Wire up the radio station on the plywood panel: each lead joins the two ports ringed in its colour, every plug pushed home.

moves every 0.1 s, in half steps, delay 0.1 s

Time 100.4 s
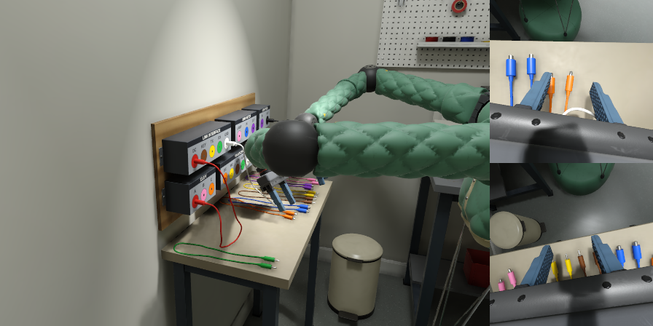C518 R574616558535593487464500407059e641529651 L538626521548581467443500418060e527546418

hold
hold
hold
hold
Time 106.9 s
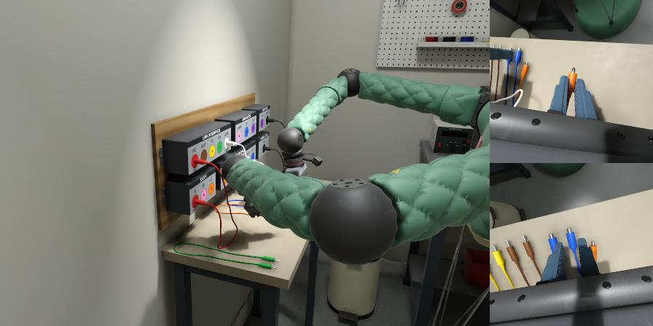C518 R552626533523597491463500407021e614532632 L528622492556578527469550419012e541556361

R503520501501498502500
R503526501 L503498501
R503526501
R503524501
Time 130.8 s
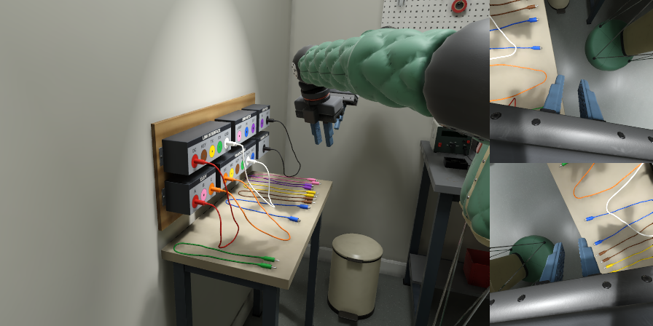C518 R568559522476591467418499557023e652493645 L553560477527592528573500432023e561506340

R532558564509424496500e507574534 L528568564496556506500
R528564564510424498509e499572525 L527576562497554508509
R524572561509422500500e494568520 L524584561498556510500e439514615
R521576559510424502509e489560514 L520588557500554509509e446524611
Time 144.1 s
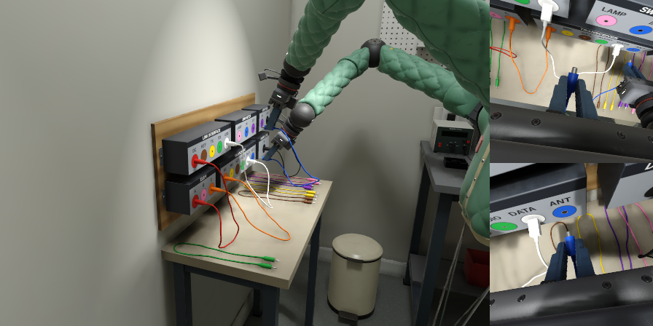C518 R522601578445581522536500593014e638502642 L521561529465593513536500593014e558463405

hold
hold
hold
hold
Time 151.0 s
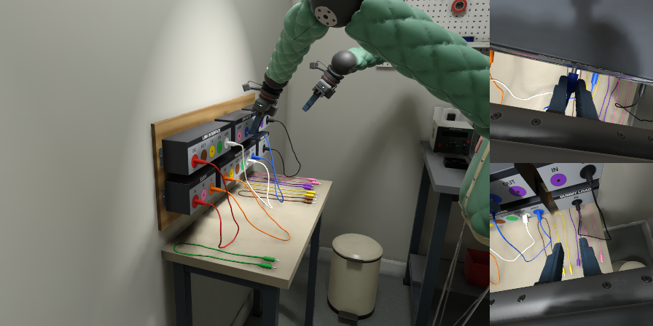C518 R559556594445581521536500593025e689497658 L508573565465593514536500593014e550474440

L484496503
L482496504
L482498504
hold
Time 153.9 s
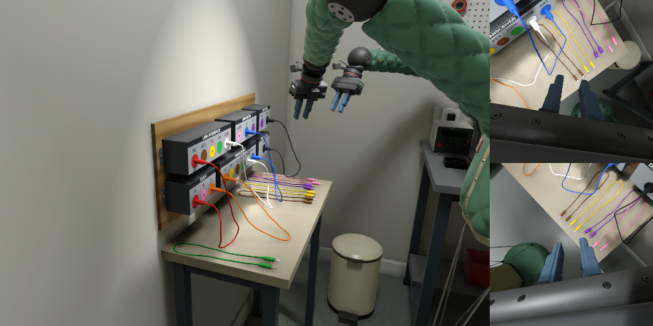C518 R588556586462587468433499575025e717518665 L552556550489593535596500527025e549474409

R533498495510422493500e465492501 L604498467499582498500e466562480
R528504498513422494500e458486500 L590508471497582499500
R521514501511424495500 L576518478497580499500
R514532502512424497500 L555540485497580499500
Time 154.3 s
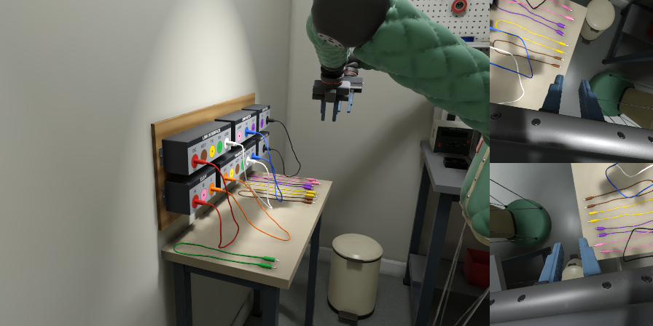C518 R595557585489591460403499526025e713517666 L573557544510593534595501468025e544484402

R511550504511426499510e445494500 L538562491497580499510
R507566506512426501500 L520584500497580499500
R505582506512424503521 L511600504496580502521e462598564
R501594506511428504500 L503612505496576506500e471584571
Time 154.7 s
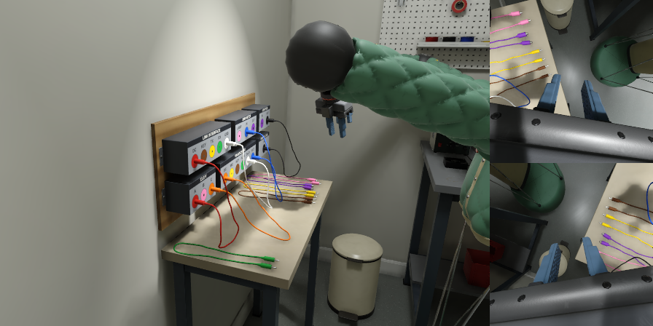C518 R596569587510594468405500470044e703517666 L579572543527594520560500420043e535503409

R499598507511430506511 L498620505496576511511e477580573
R498602505511432508500 L497626504497574512500e481580573
R494604505508436507503 L493624503499570512503e487578570
R491604504505436506500 L485622505500568509500e490576562
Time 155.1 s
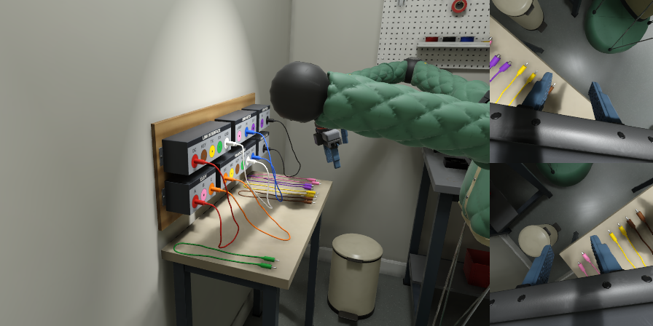C518 R595592589519597482433499426060e692520666 L578599545527596502508500400060e530519423

R486598504502440504500 L473616508502564504500e494578558
R478582506497460495500 L449596519499544494500
R471558509495484485500 L425564529496518486500
R475532507494494483500 L427536528494506483500
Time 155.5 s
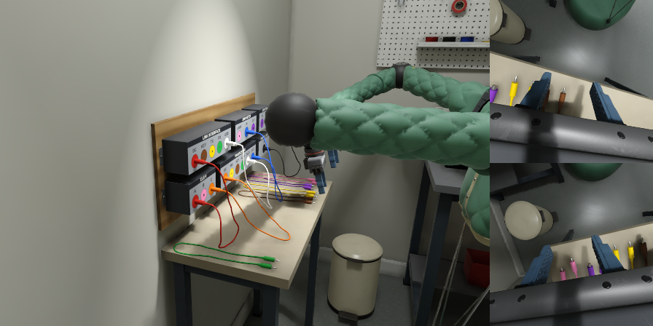C518 R592611590524597490462500408060e680526665 L572620547526596492471499404060e528535433

R483512506493498486500 L443514520497502484500
R492500502 L469500510498500492500
R499496498
hold
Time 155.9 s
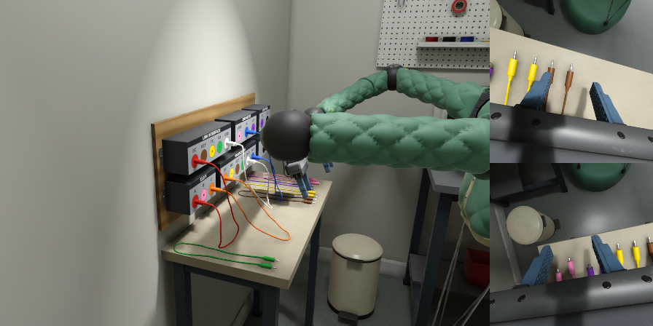C518 R588616592534593486464500407060e672528663 L559626552536593488468500405060e528544436

hold
hold
hold
L500498500
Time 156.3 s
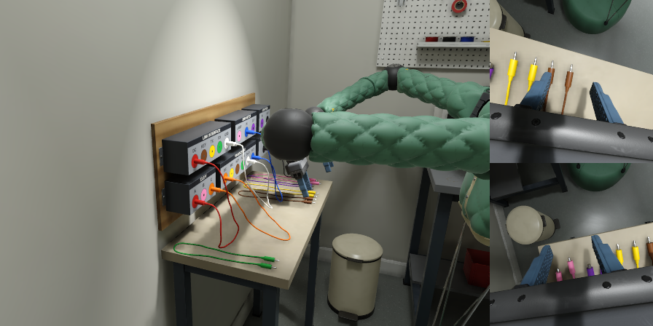C518 R588616592534593487464500407060e672528663 L559626552535593488468500405060e528543436

R502498499e484498494 L501498502
hold
hold
hold
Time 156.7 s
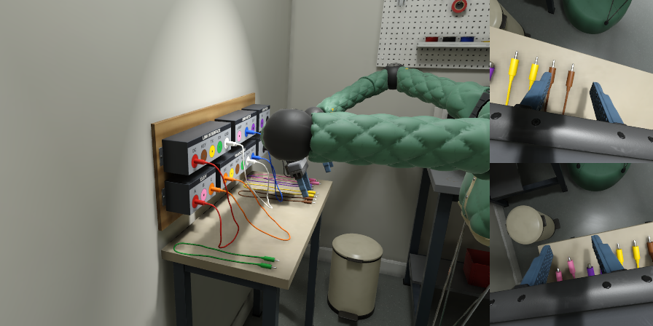C518 R588616592534593487464500407060e672527663 L559626553535593488468500405060e528543437

L501498497500500500461
hold
hold
R501496497
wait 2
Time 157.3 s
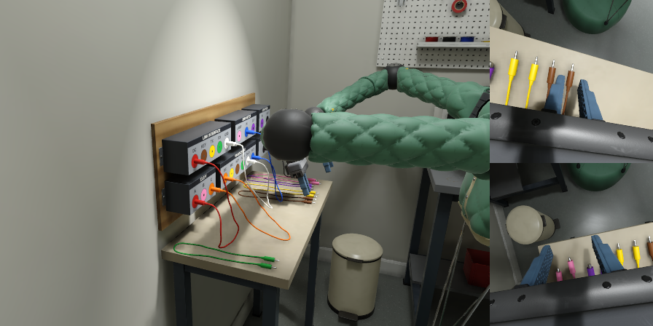C518 R588616592534593487464499407060e672527663 L559626552535593488468499405021e528544437

L501498497
L501508497500498500500
L501520497
L501526497e501518513
L503526496502498499500
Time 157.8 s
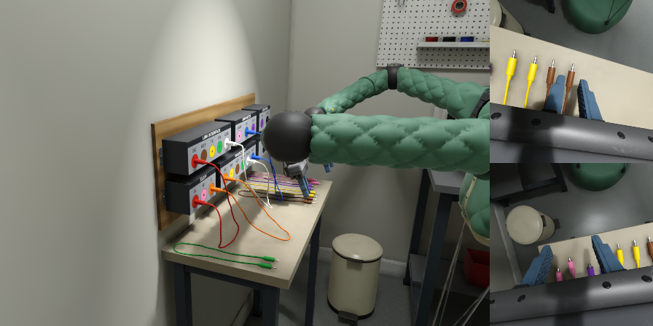C518 R588616592534593487464499407060e672527663 L559628552535593488469499405021e528545437

L504524498
L503520496500500500500
L503510496
hold
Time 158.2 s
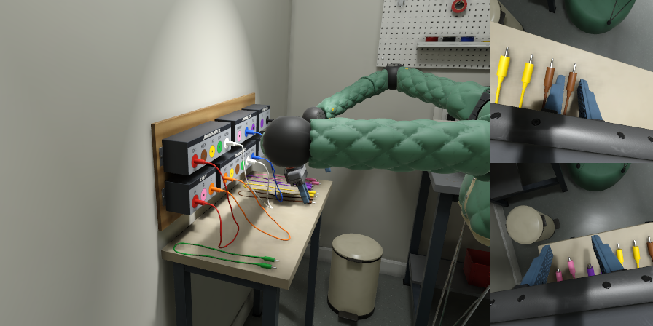C518 R588616592534593487464500407060e672527663 L559634552536593489470500405021e528548437

hold
L501496497500500500479
hold
hold
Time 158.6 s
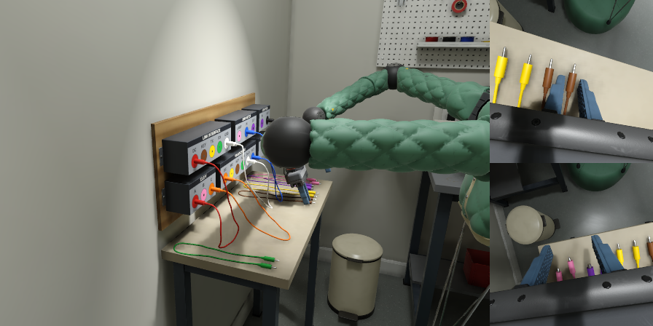C518 R588616592534593487464499407060e672527663 L560635552536593488470500405012e528548437

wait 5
L504496498
hold
hold
hold
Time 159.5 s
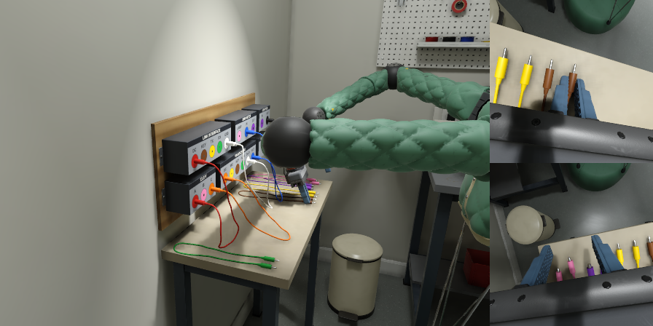C518 R588616592534593487464499407060e672527663 L560635552536593488470500405011e528548438

R501508497499500494500 L499472494504500500500
R499520494498498490500 L495450485512502501500
R492526479496496486500 L484446461525502497500
R482522462495496485500 L476456436539504493500e493520368
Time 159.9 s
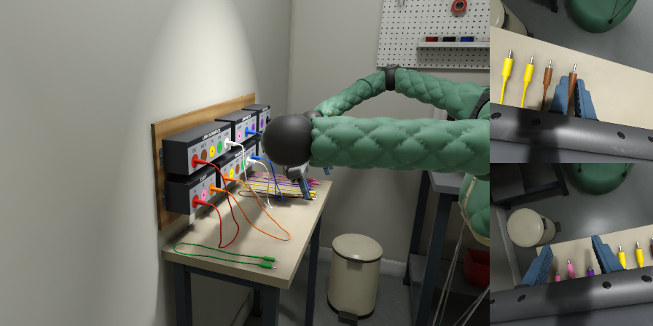C518 R587619592539591486465500406060e669528663 L559628550535593494469505405011e527546434

R465518444495496485500 L470470421549502490500e501540338
R451514434495496485500e394514462 L471482425546502489500e510552347
R445512431494496487500e388514455 L479490441540500490500e514554379
R438508430495498489500e389512448 L487490462532500494500
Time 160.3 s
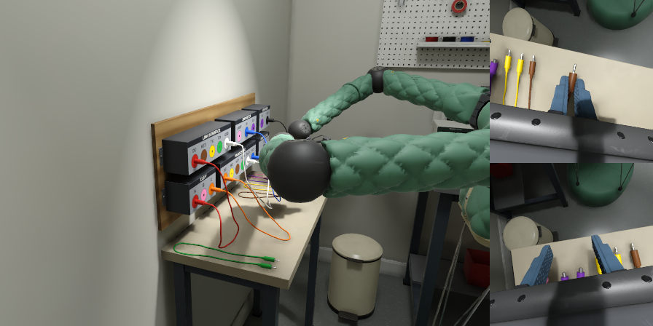C518 R579623580550585484468500405060e652530657 L553623535541588523469538413011e528551401

R436508430496498491500 L495494480521500497500
R436502430497498495500 L498494492511500499500
R449500442498500496500 L501496497505500502500
R463500455498500496500e439512460
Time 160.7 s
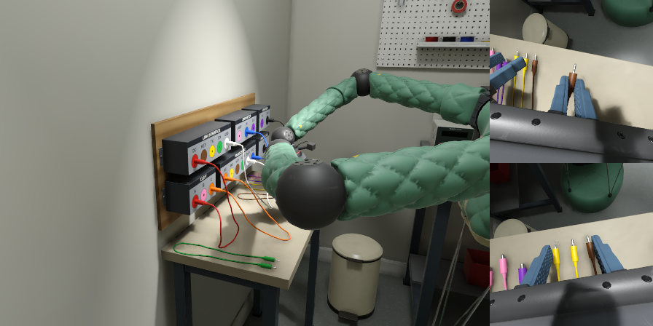C518 R566625565555581482469500405060e632533646 L552622531543583535469550419011e531557387

R482498475e461510474
Re481508487
R503498501
hold
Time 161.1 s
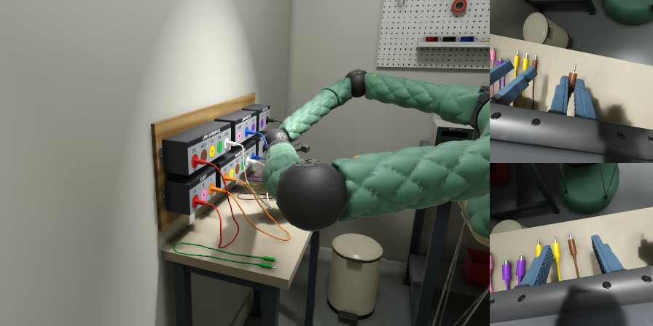C518 R562625560556581482470500405060e625533641 L552622531542583536469550419011e532557386

hold
hold
R503498501 L503498501
R505496502
hold
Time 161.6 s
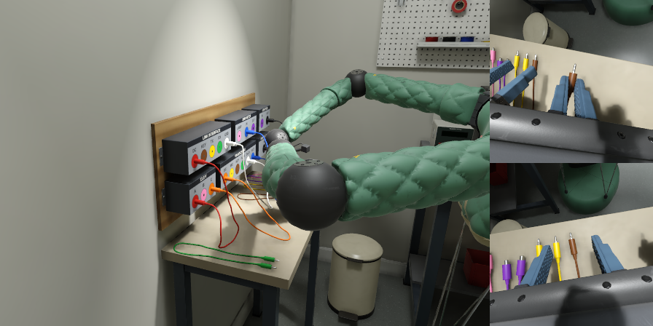C518 R562625560556581482470500405060e625533641 L552622531542583536469550419011e531557387

hold
hold
R502498499500500500460
R502498499500500500460
R502498499500500500460
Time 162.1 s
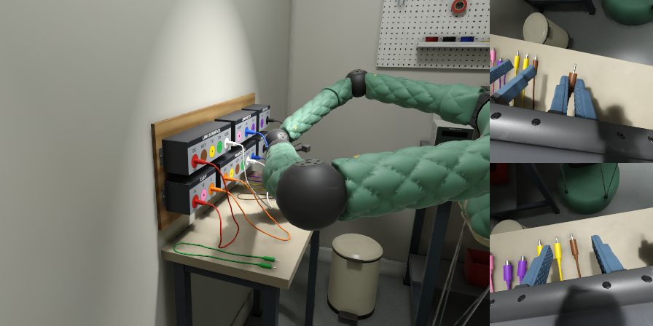C518 R562625561556581482470500405056e625533642 L552622531542583536469550419011e531557387

R502498499501500502473
hold
hold
R500502500
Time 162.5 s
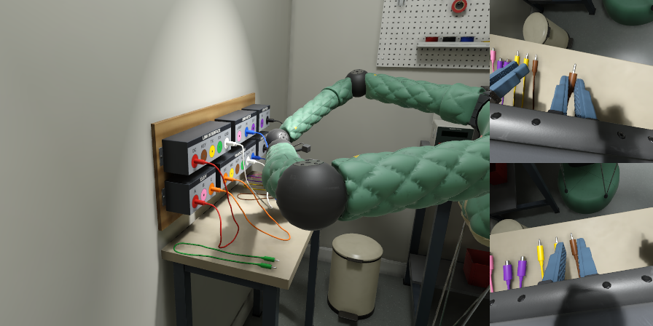C518 R562625561556581482469500405018e626533642 L552622531542583536469550419011e531557387

R500514500500498500500
R502524499
R504526500
R504524500
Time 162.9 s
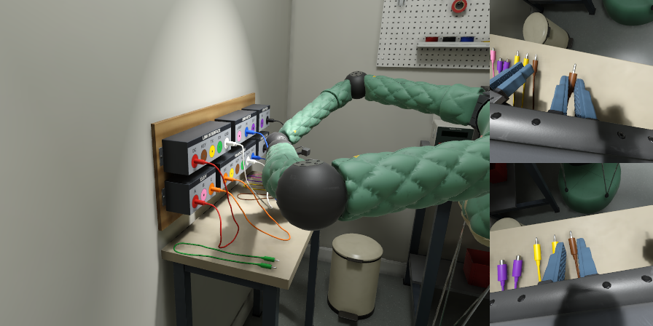C518 R562629561556581482470500404018e625535641 L552622531542583536469550419011e531557387

R504522498
R504516498
hold
hold
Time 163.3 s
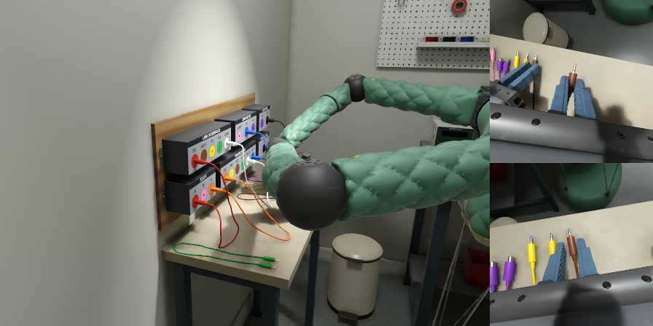C518 R563634561556581482470500405018e624538641 L552622531542583536469550419011e531557387

R502496499500500500482
hold
hold
hold
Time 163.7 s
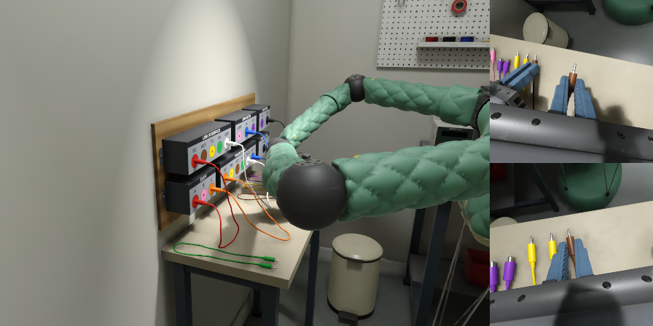C518 R563634561556581482470500405011e624538641 L552622531542583536469550419011e531557387

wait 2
R502470499506500513500e502478499 L503486501502498504500
R502440499509500524500e519452509 L502474499503496507500
R508406503509500529500e536438516 L503448492502496510500
R512388507508500527500e547436520 L503428488502496508500
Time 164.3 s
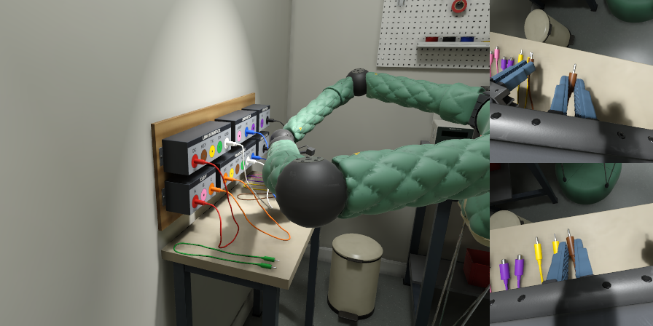C518 R562628561549586485470500404011e627532643 L552620531540584537469550419011e532555386

R515378513506500522500e548440517 L503412483498496505500
R518380514505500515500e547446515 L501404479492496506500
R518376516504506509500e545448512 L501392478485494505500
R519378513502516504500e541452507 L501390479478488499500
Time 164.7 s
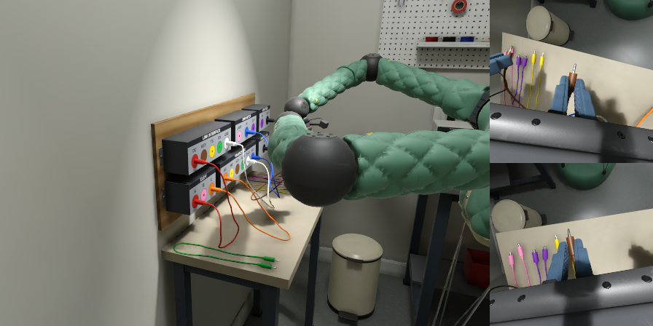C518 R566600563532594490470500405011e640517648 L552599527533587536469546417011e533544382

R515374508501532502500e543454506 L503382483472472493500
R509376500499548498500e539456504 L504378489469458486500
R504380489498562496500e533458500 L503378492467448482500
R498388481496570497500e530460497 L504386494469440481500
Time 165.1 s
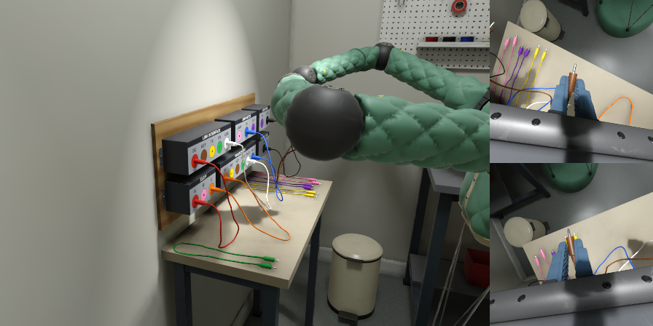C518 R568574565528594482444500417011e652505650 L552574524532591525494528404011e534526384

R494410474496574497500e527464496 L504406494472432482500
R492434468494576496500e522472496 L502432490476428482500
R489464459494576496500e514478496 L496462482482428484500
R484484452495576498500e508478494 L492484473488426488500
